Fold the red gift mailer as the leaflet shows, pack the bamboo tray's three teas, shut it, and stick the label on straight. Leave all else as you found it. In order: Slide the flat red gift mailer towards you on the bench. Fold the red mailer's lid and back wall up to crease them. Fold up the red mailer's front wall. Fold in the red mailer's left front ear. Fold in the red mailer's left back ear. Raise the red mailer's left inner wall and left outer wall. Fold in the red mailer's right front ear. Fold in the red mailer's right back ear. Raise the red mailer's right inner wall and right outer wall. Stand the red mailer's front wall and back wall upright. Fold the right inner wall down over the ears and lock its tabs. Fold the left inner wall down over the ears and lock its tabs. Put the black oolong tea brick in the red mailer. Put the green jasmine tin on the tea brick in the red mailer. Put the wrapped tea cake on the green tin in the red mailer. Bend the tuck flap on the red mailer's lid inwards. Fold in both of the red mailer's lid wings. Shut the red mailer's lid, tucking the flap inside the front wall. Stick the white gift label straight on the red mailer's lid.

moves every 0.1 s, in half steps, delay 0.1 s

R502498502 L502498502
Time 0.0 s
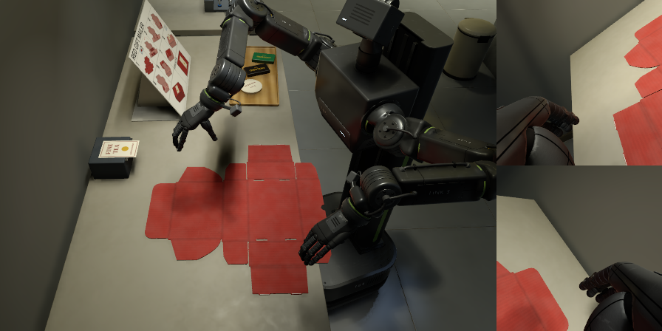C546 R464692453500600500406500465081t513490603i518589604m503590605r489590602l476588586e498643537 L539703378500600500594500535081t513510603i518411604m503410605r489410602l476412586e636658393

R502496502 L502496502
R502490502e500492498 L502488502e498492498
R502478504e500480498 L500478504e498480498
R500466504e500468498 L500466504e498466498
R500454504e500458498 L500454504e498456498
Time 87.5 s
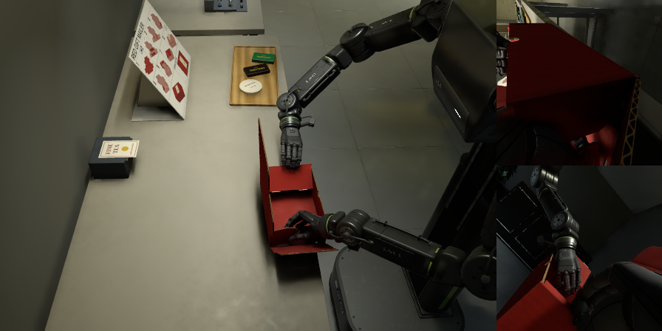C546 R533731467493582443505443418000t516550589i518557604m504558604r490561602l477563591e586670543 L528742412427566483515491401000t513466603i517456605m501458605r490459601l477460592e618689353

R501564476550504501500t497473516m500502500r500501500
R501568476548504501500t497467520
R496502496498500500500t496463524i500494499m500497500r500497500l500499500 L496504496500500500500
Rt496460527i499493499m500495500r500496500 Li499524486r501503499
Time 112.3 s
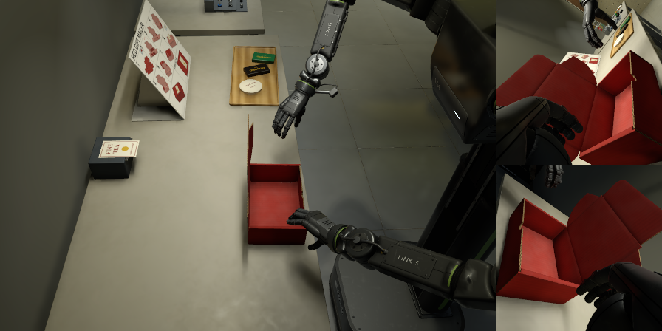C546 R531714492483598492436483425069t512498604i518580605m503580606r489581602l477581589e579621557 L533715395457588521543541420060t512497604i517425605m503425605r490424602l477423591e605648323

R510500572502550496500e555514537 L532476443514456512500
R510498572502550496500 L534474441516456510500
R510498574502552496500 L536472439518458510500
R510498574500552496500 L538472437520460507500
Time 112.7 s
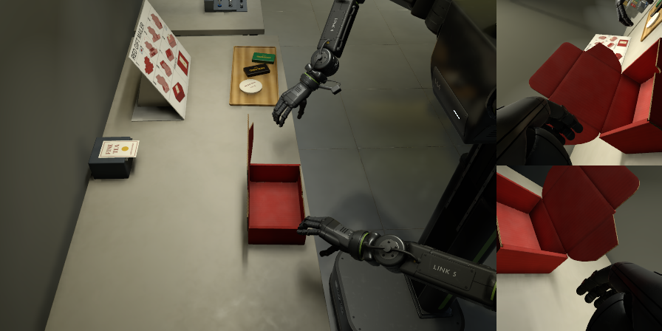C546 R532714502484599497420485442069t512498604i518580605m503580606r489581602l477581589e588623563 L537712388449584518556549433060t512497604i517425605m503425605r490424602l477423591e626657322

R510498574500552496500e573532530 L540474435522462505500
R510498574500552496500e573538528 L540474437524466505500
R512498576500552496500e571536524 L540474439526470503500
R510498578500552496500e559522518 L538472439526474503500
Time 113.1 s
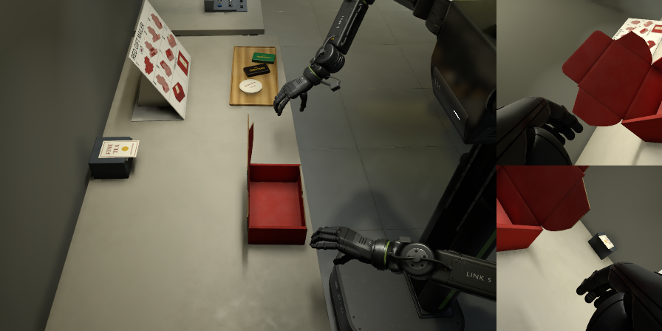C546 R534713515487599501405488470069t512498604i518580605m503580606r489581602l477581589e598627568 L543706378442580517567558454060t512497604i517425605m503425605r490424602l477423591e645662326

R510498578500552496500e546514513 L538474439528476503500
R508498576500552496500e536508509 L536474441528478505500
R508496576500552498500 L529480453522484505500
R508496574500550498500 L519488471
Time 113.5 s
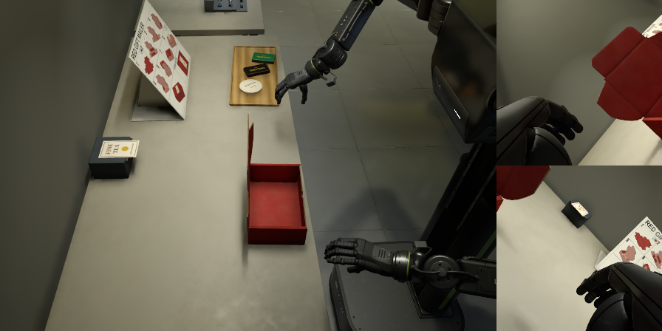C546 R535713526490599504401490494069t512498604i518580605m503580606r489581602l477581589e606630571 L548702370439577520570564469060t512497604i517425605m503425605r490424602l477423591e658662331

R510496576500552498500
R508498574498552496500
R508498574498552496500
R508498574498552498500
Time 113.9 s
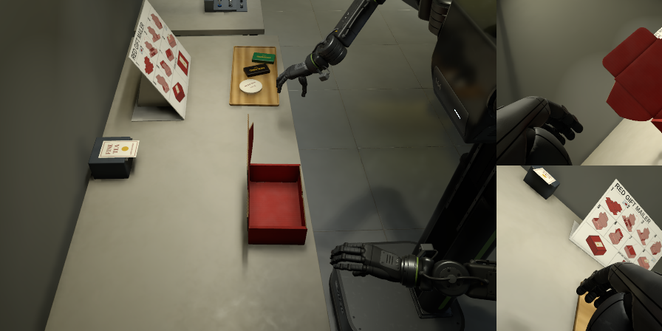C546 R536713538492600506403491522069t512498604i518580605m503580606r489581602l477581589e610629572 L550701366437574522570567475060t512497604i517425605m503425605r490424602l477423591e663663333

R510496576498552498500
R510496576498552498500
R510496574498552498500
R508498574498550498500
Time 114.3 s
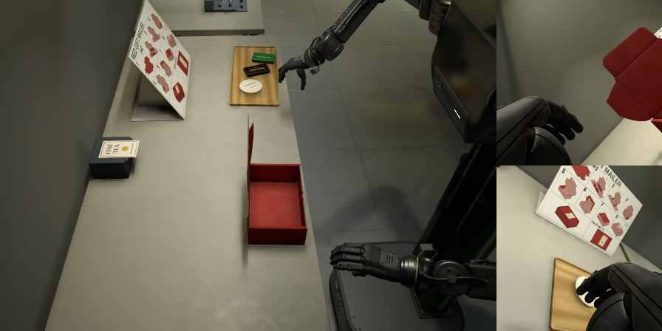C546 R538713551496600506415494552069t512498604i518580605m503580606r489581602l477581589e612629572 L550701366437574522570567476060t512497604i517425605m503425605r490424602l477423591e663663333

R510498574498550498500
R510498576498552498500
R510496576496552500500
R510496576496552500500
